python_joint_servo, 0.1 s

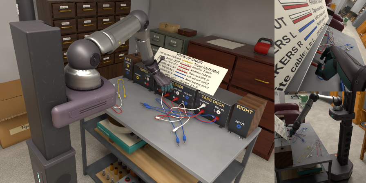R joints -14 76 12 61 117 -60 -26, 682 84 70, 29 1 -96, 0 -100 0, 7, tips 18 31 106, 18 64 107, 6 43 70, -10 41 63, -21 39 58. Torso joints 820. Base. Camera -329 -666 697, 63 63 -46, 73 -68 6
arm.servo_j([-0.237, 1.333, 0.202, 1.064, 2.035, -1.049, -0.455])
arm.gripper.move(0.007)
arm.move_thumb(0.018, 0.031, 0.106)
arm.move_index(0.018, 0.064, 0.107)
arm.move_middle(0.006, 0.043, 0.070)
arm.move_ring(-0.010, 0.041, 0.063)
arm.move_little(-0.021, 0.039, 0.058)
torso.move(0.820)
base.move(0.000, 0.000, 0.000)

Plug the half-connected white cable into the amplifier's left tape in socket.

arm.servo_j([-0.238, 1.321, 0.201, 1.086, 2.034, -1.046, -0.445])
arm.gripper.move(0.013)
arm.move_thumb(0.018, 0.027, 0.106)
arm.move_index(0.017, 0.067, 0.107)
arm.move_middle(0.006, 0.043, 0.073)
arm.move_ring(-0.010, 0.041, 0.065)
arm.move_little(-0.021, 0.039, 0.059)
